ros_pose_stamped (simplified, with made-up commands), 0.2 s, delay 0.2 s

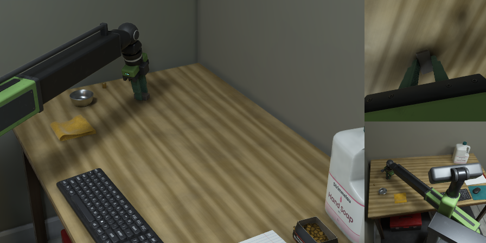R 275 937 21, 6 26 -96, 19 94 27, 30. Camera 887 -944 948, -21 86 -47, 97 23 -1
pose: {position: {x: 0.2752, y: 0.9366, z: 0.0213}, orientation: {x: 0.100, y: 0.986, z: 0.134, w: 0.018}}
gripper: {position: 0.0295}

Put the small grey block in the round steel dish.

pose: {position: {x: 0.2752, y: 0.9363, z: 0.0452}, orientation: {x: 0.100, y: 0.986, z: 0.135, w: 0.018}}
gripper: {position: 0.0216}
